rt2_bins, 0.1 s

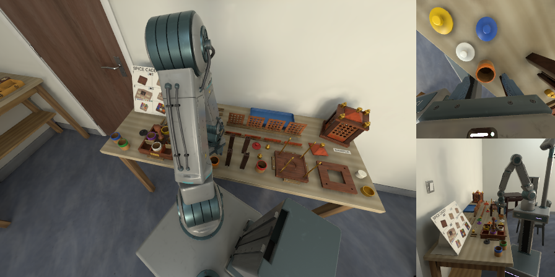R 172 -254 79, -10 3 -99, -26 -96 0, 74. Base. Head -55 52. Camera -33 89 743, 36 -50 -79, -82 -58 0

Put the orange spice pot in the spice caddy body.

0 128 128 125 128 128 128 84 128 128 128 128 128
